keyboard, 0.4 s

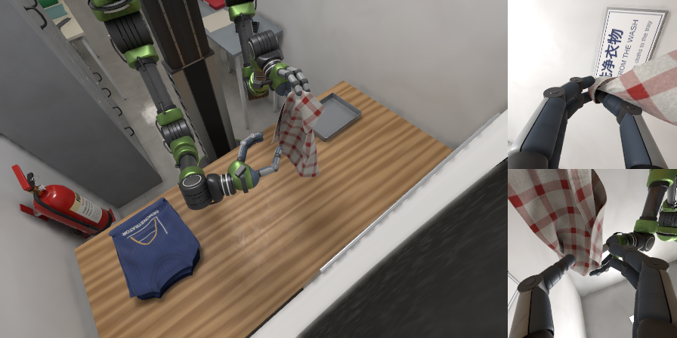R -5 532 403, 63 -12 77, -78 -11 62, 49, tips 0 -34 146, 12 32 147, -12 32 147. L 85 412 473, 39 -31 -87, 9 95 -30, 0, tips 0 4 145, 12 -5 147, -12 -2 146. Base. Camera 1049, -7 85 52, 100 8 0

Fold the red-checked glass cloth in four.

R> d9 r3 w16 x1
